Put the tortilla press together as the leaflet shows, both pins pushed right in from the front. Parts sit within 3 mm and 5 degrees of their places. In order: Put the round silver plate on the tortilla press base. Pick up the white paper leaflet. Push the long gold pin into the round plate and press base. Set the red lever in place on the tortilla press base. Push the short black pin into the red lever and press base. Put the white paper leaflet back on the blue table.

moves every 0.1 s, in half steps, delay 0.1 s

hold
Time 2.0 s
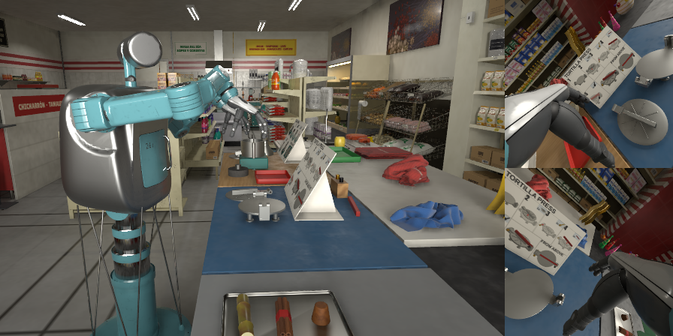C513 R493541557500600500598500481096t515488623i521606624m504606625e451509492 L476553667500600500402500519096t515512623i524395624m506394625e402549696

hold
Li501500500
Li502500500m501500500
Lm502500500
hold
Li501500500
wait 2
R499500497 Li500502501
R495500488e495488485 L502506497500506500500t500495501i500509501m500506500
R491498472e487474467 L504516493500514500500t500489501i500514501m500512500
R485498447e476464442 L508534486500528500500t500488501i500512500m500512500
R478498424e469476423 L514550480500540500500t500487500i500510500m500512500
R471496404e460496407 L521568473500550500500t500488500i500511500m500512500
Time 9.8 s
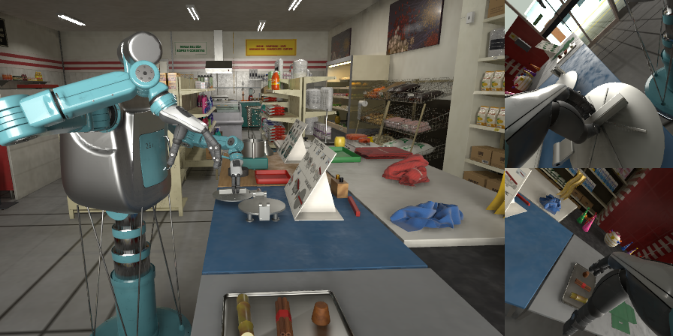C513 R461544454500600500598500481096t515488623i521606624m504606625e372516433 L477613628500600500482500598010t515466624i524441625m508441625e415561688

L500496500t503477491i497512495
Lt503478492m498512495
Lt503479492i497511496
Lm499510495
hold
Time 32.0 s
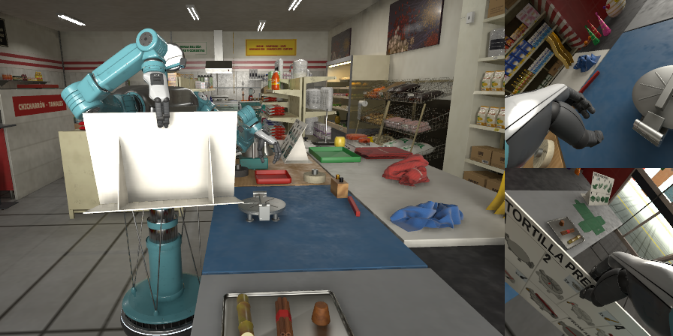C513 R430524496494596527522528406000t514541624i522553625m506552625e366509517 L515578620501600501404500527036t515478624i523428626m506428625e486568689

B500513451
B501511457
B501509463
B500508469
B500506476
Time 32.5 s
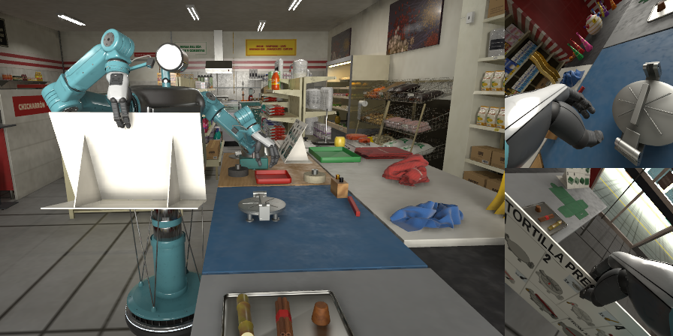C513 R406524496499596528505528404000t514541624i522553625m506552625e346509528 L510578603501600500410500544036t515478624i523428626m506428625e495568676

B500504482
Rt503535480i497481491 B500503489
B500502495
hold
hold
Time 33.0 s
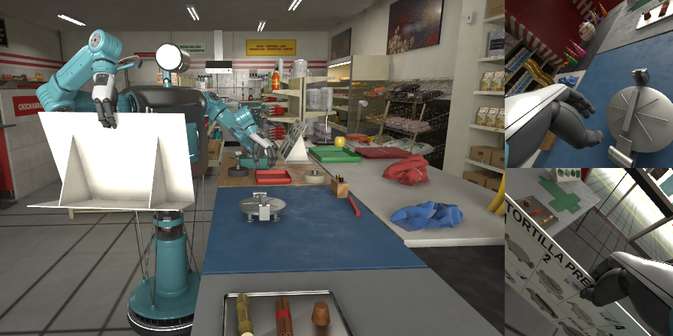C513 R397524497501596528499528404000t514541624i522553625m506552625e340509533 L508578597501600500413500550036t515478624i523428626m506428625e498568671

hold
L510500506500498500500
L526502515500494500500
L547506530500490500500
L568508543500488500500
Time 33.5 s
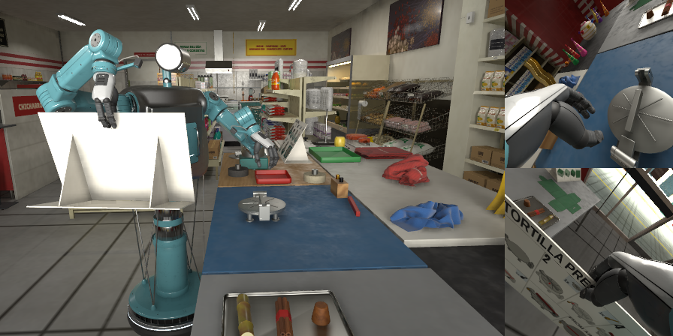C513 R397524497501596528499528404000t514541624i522553625m506552625e340509533 L511578599501600500412501548036t515478624i523428626m506428625e498568672

L588510552500484500500
L600512559500482500500
L604512564500484500500
L604512564500486500500
L604514564500484500500e518482552
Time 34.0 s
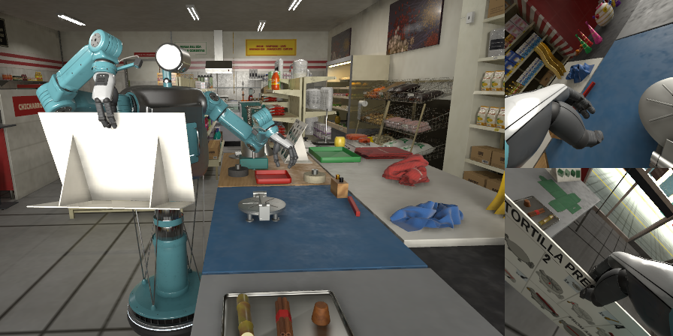C513 R397524497501596528499528404000t514541624i522553625m506552625e340509533 L533581612500600501407500536036t515478624i523428626m506428625e502566685

L602514563498484499500
L603514561498486499500
L603514561500486500500
L602514563501484498500
L602516563499484497500
